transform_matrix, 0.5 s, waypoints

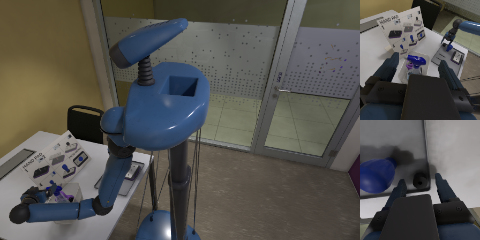R 456 -337 30, 0 0 -100, 99 -10 0, 69. L 545 243 376, 33 -85 -41, -93 -36 0, 94. Base. Camera -252 834 1281, 13 -82 -56, -99 -16 0
right matrix: 0.103 0.995 -0.003 0.456 0.995 -0.103 -0.002 -0.337 -0.002 -0.003 -1.000 0.030; gripper: 0.069
left matrix: 0.147 -0.931 0.333 0.545 -0.381 -0.364 -0.850 0.243 0.913 -0.002 -0.408 0.376; gripper: 0.094
base: 0.000 0.000 0.000

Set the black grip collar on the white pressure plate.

right matrix: 0.103 0.995 -0.001 0.456 0.995 -0.103 -0.003 -0.337 -0.003 -0.001 -1.000 0.020; gripper: 0.054
